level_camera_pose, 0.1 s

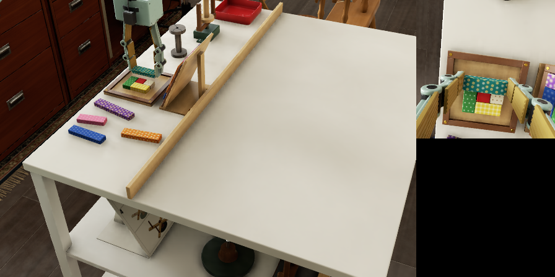R -217 858 1427, 0 100 0, 90 0 -43, 82. Base. Camera 1716, -1 63 78, 100 2 0
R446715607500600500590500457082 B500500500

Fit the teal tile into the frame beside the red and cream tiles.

R446717607500600500590500457078
